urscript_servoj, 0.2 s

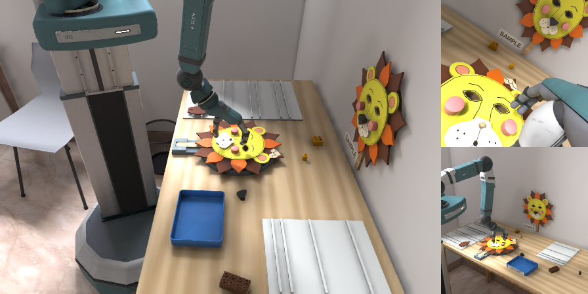R joints -58 69 121 -47 8, 266 370 80, -7 4 -100, 61 79 -1, 74, tips 15 3 125, 23 91 126, 6 91 125. Torso joints 834. Base. Camera 1035 75 695, -74 25 -62, 32 95 0
servoj([-1.0162, 1.2068, 2.1032, -0.8123, 0.1330])
rq_move(59)
set_thumb([0.015, 0.003, 0.125])
set_index([0.023, 0.091, 0.126])
set_middle([0.006, 0.091, 0.125])
set_torso([0.834])
set_base([0.000, 0.000, 0.0000])

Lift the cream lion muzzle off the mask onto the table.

servoj([-1.0784, 1.2091, 2.1385, -0.8537, 0.0599])
rq_move(58)
set_thumb([0.015, 0.002, 0.125])
set_middle([0.006, 0.092, 0.126])
